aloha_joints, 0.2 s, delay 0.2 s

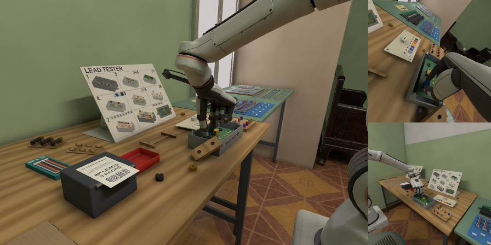R joints 6 2 115 -67 83 89, 497 -191 56, 3 -6 -100, -16 -99 5, 6, tips 18 45 176, 24 80 178, 10 64 89, -15 61 79, -32 59 72. Torso joints 320. Base. Camera 206 471 317, 49 -82 -31, -85 -52 2
[0.096, 0.031, 2.016, -1.170, 1.454, 1.546, 0.04, 0.018, 0.045, 0.176, 0.024, 0.080, 0.178, 0.010, 0.064, 0.089, -0.015, 0.061, 0.079, -0.032, 0.059, 0.072, 0.320, 0.000, 0.000, 0.000]

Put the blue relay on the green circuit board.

[0.092, 0.035, 2.023, -1.171, 1.448, 1.557, 0.00, 0.024, 0.078, 0.164, 0.029, 0.048, 0.162, 0.009, 0.064, 0.089, -0.014, 0.061, 0.080, -0.031, 0.059, 0.072, 0.319, 0.000, 0.000, 0.000]
